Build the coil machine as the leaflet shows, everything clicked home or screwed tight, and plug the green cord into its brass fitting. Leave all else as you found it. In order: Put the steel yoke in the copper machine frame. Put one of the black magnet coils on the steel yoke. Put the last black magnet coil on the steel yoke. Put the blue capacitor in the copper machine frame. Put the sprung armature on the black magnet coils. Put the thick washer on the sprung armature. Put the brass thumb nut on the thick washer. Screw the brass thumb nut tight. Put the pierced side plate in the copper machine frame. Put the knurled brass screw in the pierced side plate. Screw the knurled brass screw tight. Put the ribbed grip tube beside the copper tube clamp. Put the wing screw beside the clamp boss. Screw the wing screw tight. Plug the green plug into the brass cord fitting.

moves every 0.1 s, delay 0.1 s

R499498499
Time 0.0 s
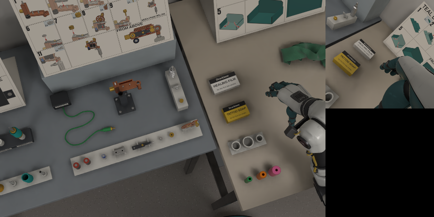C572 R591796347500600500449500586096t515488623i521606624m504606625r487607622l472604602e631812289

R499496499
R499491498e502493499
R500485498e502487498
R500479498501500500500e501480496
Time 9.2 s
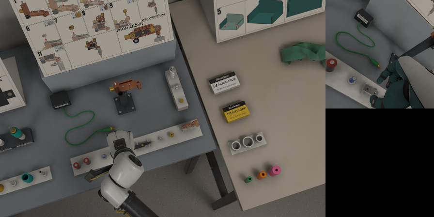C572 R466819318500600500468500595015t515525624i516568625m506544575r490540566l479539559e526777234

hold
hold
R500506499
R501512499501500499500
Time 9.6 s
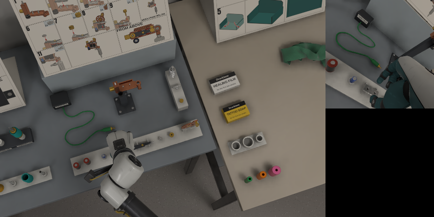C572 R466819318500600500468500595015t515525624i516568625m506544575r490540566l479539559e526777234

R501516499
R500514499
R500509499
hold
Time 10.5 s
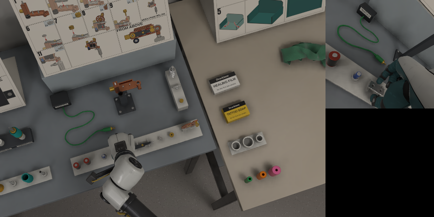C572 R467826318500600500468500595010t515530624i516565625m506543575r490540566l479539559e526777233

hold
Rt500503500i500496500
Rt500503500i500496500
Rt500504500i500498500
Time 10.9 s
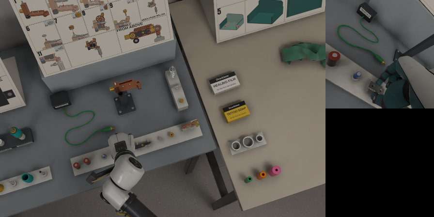C572 R467826318500600500468500595005t515533624i516562626m506543575r490540566l479539559e526777233

Rt500502499i500498499m500500499
Rt500506498i501494498m500500498r500500498l500500499
Rt501510496i502489496m500500497r500500497l500500497
Rm500500497
Rt501510497m500500497r500500497l501500498
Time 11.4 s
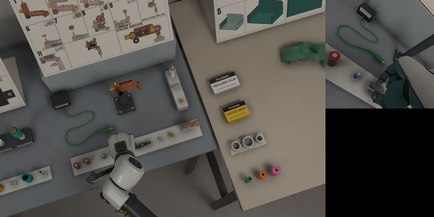C572 R467826318500600500468500595003t515534624i516560625m506544572r490540564l479540557e526777233

Rm500500497r500500497l501501498
Rm500500497l501501498
Rm500500497r500500497l500500498
Rm500500497l500500498
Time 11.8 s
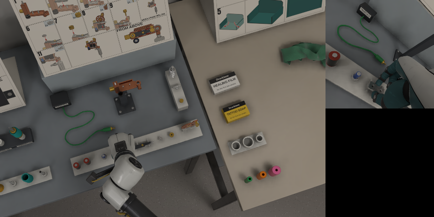C572 R467826318500600500468500595003t515534624i516560625m506544569r490540561l479540554e526777233

Rm500500497r500501497l500500498
R499496499
R499491499m500500497r500501498l500501498
R501481503
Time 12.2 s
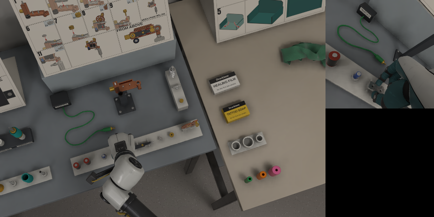C572 R467825318500600500468500595003t515534624i516560625m506544566r490541558l479540552e526777233

R505470508
R511462516m500501499r500502499
R515457523
R518455529
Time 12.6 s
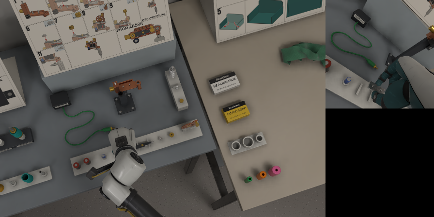C572 R469814322500600501468500595004t515534624i516560625m506545563r490542556l478541551e529776240

R519454531500501501500
R518455532
R517456532
R516457534
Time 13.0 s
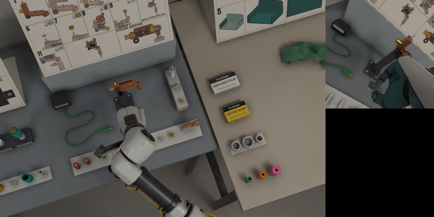C572 R477796335499600500469499595004t515534624i516560625m506545563r490542556l478541551e536770255

R513460536
R506467537
R496477536
R488489531
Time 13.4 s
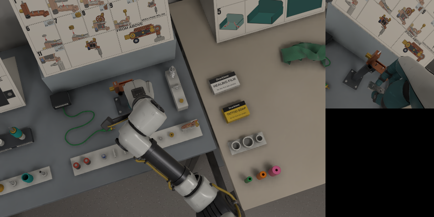C572 R481783350499600500469500595004t515534624i516560625m506545563r490543556l478541551e536762269

R483497526501499499500
R484504519
R488509512
R494509506t502510497
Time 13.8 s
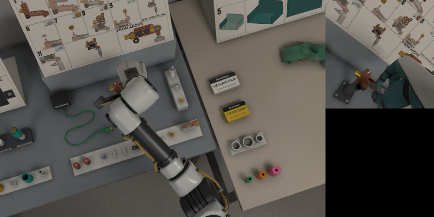C572 R475783360500600500468500595004t515534624i516560625m506545563r490543556l478541551e525758273

hold
hold
hold
hold
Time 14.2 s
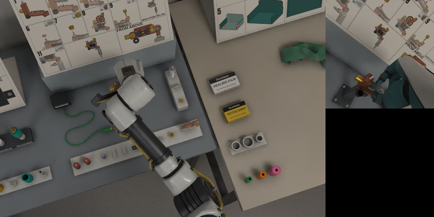C572 R474785361500600501468499595004t516534624i516560625m506545563r490543556l478541551e524758273

hold
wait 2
R501498498
hold
hold
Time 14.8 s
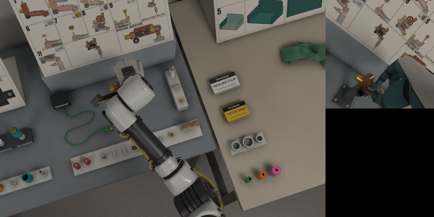C572 R474785361500600501468499595004t516534624i516560625m506545563r490543556l478541551e524758273

hold
R500499499
R500500499500501500500
R501501499500502500500
R501503499
R501504499500501500500
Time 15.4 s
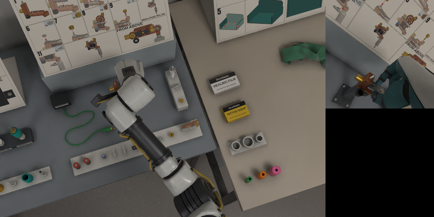C572 R474786361500600501470499595004t516534624i516560625m506545563r490543556l478541551e524758272

R500505498
R500503498
hold
hold
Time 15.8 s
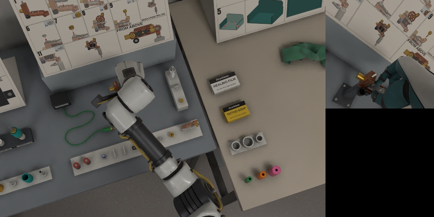C572 R474788361500600501470500595004t516534624i516560625m506545563r490543556l478541551e524759272

hold
Rt501506499i500495499
Rt500501500i500499500
Rt500498500i500502500
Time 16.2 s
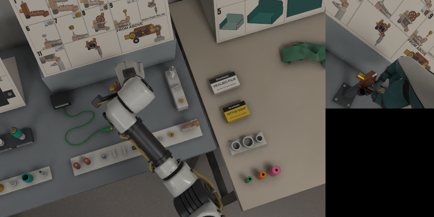C572 R474788361500600501470499595004t516534624i516561625m506545563r490543556l478541551e524759272

Rt500497500i500503500
R500499499
hold
R500495499
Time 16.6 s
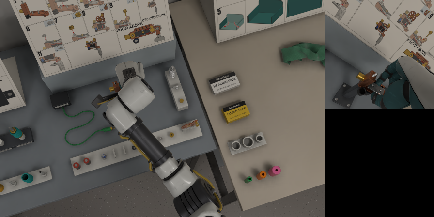C572 R474788361500600501470499595007t516531624i516561625m506545563r490543556l478541551e524759272

R500487499
R501480496500499500500t500495500i500508500m500499503r500499502l500499501
R505479489500497500500t499494500i499506500m500498504r500499504l500499503
R509484481500494500500m500498507r500497505l501497504
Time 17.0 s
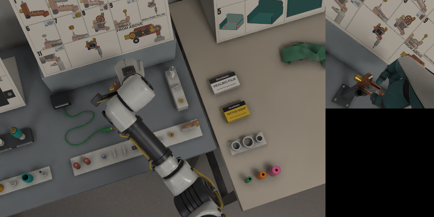C572 R475782360500600501469500595014t516527624i516568625m506544565r490542558l478540552e526758273

R512489472500491501500m500499507r500499506l501499505
R509497465500489501500m500501506
R498507460500488501500t500499500r500501503l500500502
R485515458500488500500m500501502r500500502l500500502
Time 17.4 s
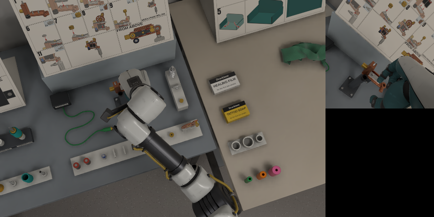C572 R478781348499600501456498590017t515525624i515569625m506543573r490541564l479539557e538762268

R474521458500488500500r500500502
R468525460499489500500m500500501l500500502
R464528462499489500500
R464529464500490499500
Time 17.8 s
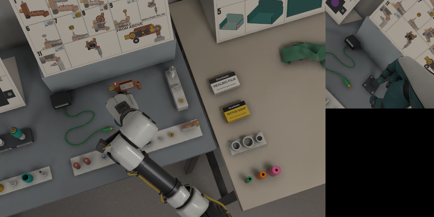C572 R466791332499600501442499582017t515525624i515569625m506544574r490541566l478539559e531770255

R464529466500490499500
R464529467500491500500
R463529467500490500500
R465529468500491500500
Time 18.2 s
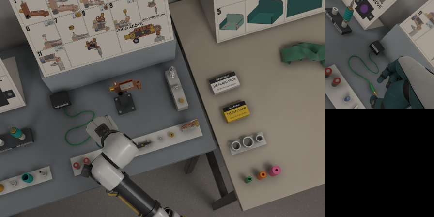C572 R452804319500600500432500573017t515525624i515569625m506544574r490541566l478539559e519774242

R468528472500492500500
R475526478500494500500
R484522485500495500500
R492515492
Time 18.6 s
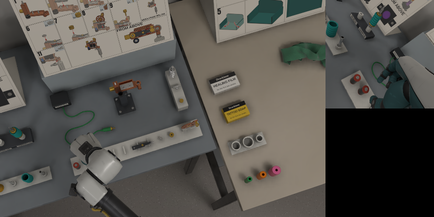C572 R442814310500600500425500567017t515525624i515569625m506544574r490541566l478539559e511774234

R497507496
hold
hold
hold
R500504499
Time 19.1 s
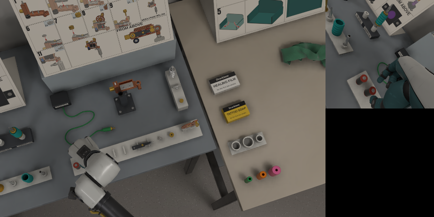C572 R441817309500600500425500566017t515525624i515569625m506544574r490541566l478539559e511774234

R500509500
R501512500
R501510500
R500510499
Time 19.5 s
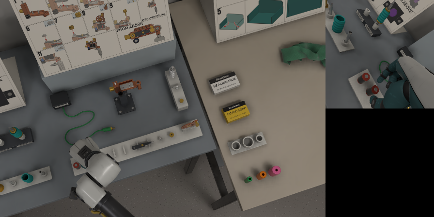C572 R441821310500600500425500566017t515525624i515569625m506544574r490541566l478539559e511774234

R500509499
R500505499
hold
hold
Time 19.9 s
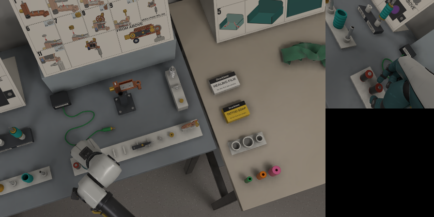C572 R441824310500600500425500566017t515525624i515569625m506544574r490541566l478539559e512774234

Rt500504500i500496500
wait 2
Rt500503500i500496500
Rt500503500
Rt500503500i500496500
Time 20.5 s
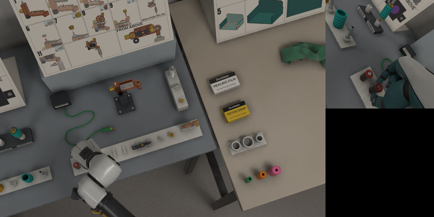C572 R441824310500600500425500566010t515529624i515565625m506544574r490541566l478539559e512774234

Rt500503500i500496500
Rt500503500i500496500
Rt500499500i500499500
Rt501505498i501495498m500500499r500500499l500500499
Rt501510497i502490497m500500497r500500497l501500497
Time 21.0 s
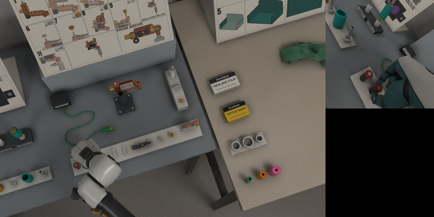C572 R441824310500600500425500566007t515531624i516562625m506544574r490541566l478539559e512774234

Rt501513496i502489496
Rm500500497r500500497l501501497
Ri501489496m500500497r499500497l501501498
Rt501511497m500500497l500500498
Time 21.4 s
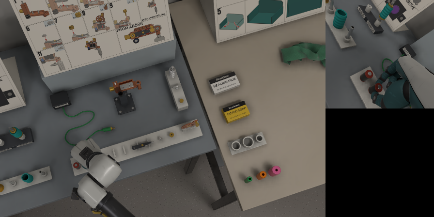C572 R441824310500600500425500566005t515532624i516561625m507544570r490541562l479540556e512774234

Rm500500497r500500497l500500498
hold
Rm500500497r500501497l500501498
R499495499
R500490499
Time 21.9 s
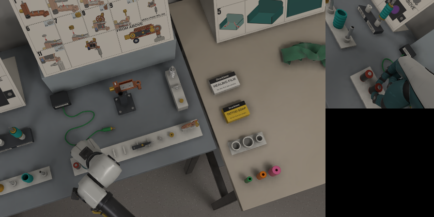C572 R441824310500600500425500566005t515532624i516560625m507544566r490541558l479540553e512774234

R503482502m500500497r500501498l500501499
R510473508500502500500
R519466517500503500500
R528462525500505500500
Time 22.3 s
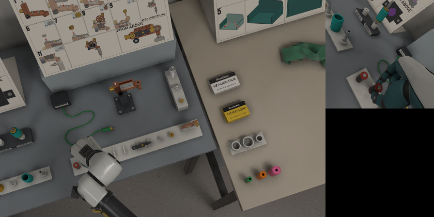C572 R443816312500600500426500567005t515532624i516560625m507544563r490542556l478541552e514774237

R533461530500506500500
R535460532500506500500
R534461533500506500500
R534461534500506500500
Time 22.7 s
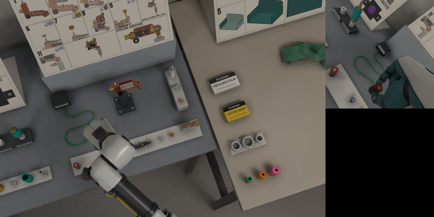C572 R456802324500600500431500573005t515532624i516560625m507544563r490542556l478541552e525772249

R533462534500506500500
R533462535500506500500
R532463537500506500500
R529464538500507501500
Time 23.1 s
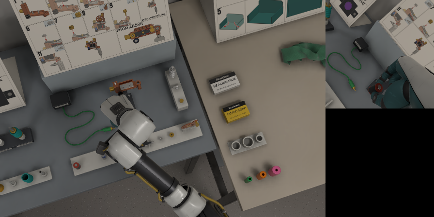C572 R470787339500600500438499578005t515532624i516560625m507544563r490542556l478541552e536765265

R522470537500507500500
R512476534500507500500
R499487529500507499500
R488496524501507499500
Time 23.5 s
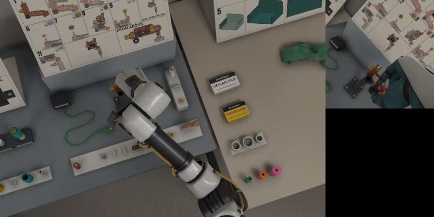C572 R477777353499600500445500584005t515532624i516560625m507544563r490542556l478541552e536757275

R483505517501506499500
R485511510501504499500
R491511505
R497506501500501500500
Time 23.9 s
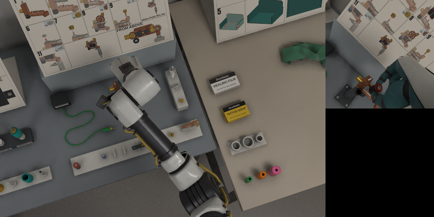C572 R472780360500600500452500587005t515532624i516560625m507544563r490542556l478541552e525756275

hold
R500498498
R500498498501500500500
hold
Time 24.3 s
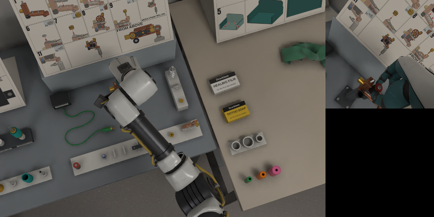C572 R472781361500600500452500588005t515532624i516560625m507544563r490542556l478541552e525756275

hold
hold
R500499499
R500500499
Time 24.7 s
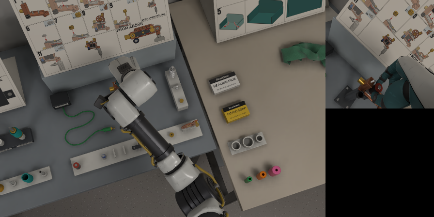C572 R471781361500600500452500588005t515532624i516560625m507544563r490542556l478541552e525756275

R500502498
R500503498
R501504498
R501503499
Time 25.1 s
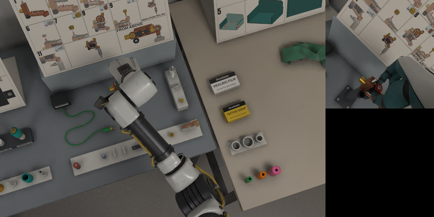C572 R471783361500600500452500588005t515532624i516560625m507544563r490542556l478541552e525757274

R501504498
R500503498
R500501498
hold
